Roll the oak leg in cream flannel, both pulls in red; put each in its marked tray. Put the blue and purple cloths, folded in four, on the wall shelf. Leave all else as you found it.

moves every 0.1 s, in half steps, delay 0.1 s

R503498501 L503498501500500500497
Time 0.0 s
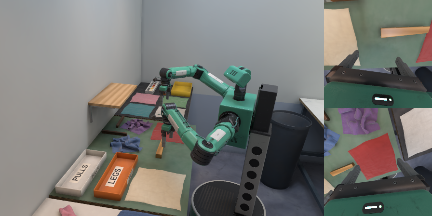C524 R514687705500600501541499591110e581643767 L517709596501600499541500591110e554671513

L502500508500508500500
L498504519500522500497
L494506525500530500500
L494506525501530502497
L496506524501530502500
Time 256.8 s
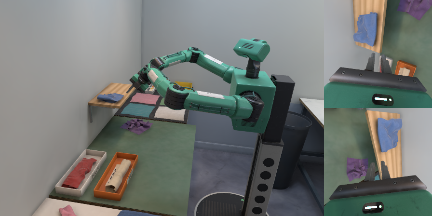C524 R466651672442581507420442517018e565602733 L457651635445581520576558470018e521612537

R542522508496502473500 L532522489486514476500
R542522508497504472500 L532522489485512474500
R541522506497504470500 L532522489486512476500
R541522506495502471504e496506497 L532524489488514475503
R542522508496502473500 L532522489488514475500
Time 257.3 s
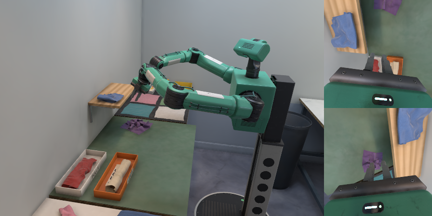C524 R476657674464593505409463521026e566603734 L465657632466593515582537455025e520613539

R542520508496504473500 L531520487486512476500
R544522507495504471500 L534520488485512474500
R544520507495502471503 L531522487485514474504
R541518506495502471500 L531520487486514476500e496508524
R538518506496504473500 L531518487487512478500e498502523
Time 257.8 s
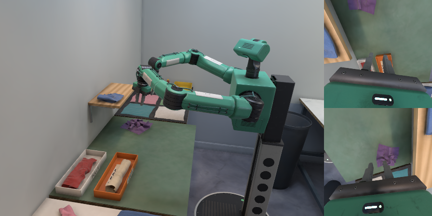C524 R488664676492600501404492525029e565607735 L474664629493600503580507440029e519615544

R526510503499502485500 L521510492491508487500e498504519
R510500502500500496500
R504496498
hold
hold
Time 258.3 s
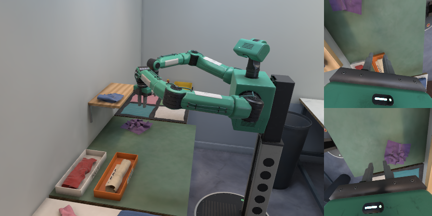C524 R491665677500600500404500526029e565608735 L476665628500600499578500437029e519615545

hold
R502500499 L502500499
R502500499
hold
L501498497
R502498499
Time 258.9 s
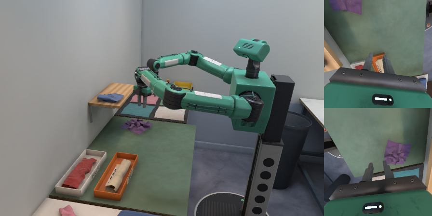C524 R491665677499600500404500526029e565608735 L476665628499600499578500438029e519616545

hold
R502502499 L504500498
R502508499e496510496 L504508498e498514505
R502518499e497520495 L502520499e499526507
R502530499e497534495 L502530499e499536507
